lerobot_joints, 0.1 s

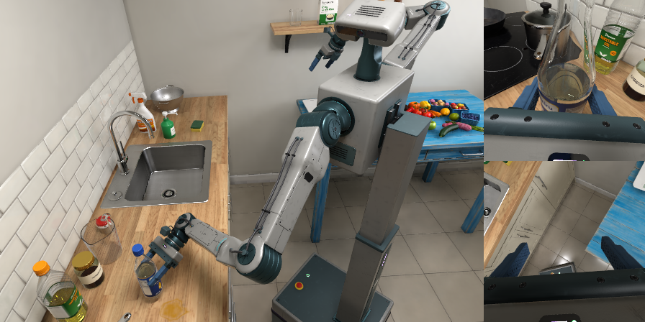R joints 11 112 138 92 -60 -117, 437 -378 459, 50 3 -87, -17 -98 -13, 110. L joints -23 59 97 -12 -89 110, 345 768 123, 0 94 -35, 100 1 0, 65. Torso joints 938. Camera -320 962 1008, 57 -57 -59, -73 -68 -5
{"right_j1.pos": 11.2, "right_j2.pos": 112.3, "right_j3.pos": 137.7, "right_j4.pos": 91.5, "right_j5.pos": -59.8, "right_j6.pos": -116.6, "right_grip.pos": 100, "left_j1.pos": -22.6, "left_j2.pos": 59.1, "left_j3.pos": 96.9, "left_j4.pos": -11.8, "left_j5.pos": -89.3, "left_j6.pos": 110.4, "left_grip.pos": 60, "t1.pos": 937.6}

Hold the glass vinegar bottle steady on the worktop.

{"right_j1.pos": 11.8, "right_j2.pos": 110.9, "right_j3.pos": 137.7, "right_j4.pos": 91.2, "right_j5.pos": -61.1, "right_j6.pos": -116.8, "right_grip.pos": 100, "left_j1.pos": -22.7, "left_j2.pos": 58.9, "left_j3.pos": 97.4, "left_j4.pos": -12.4, "left_j5.pos": -89.7, "left_j6.pos": 110.2, "left_grip.pos": 50, "t1.pos": 937.9}
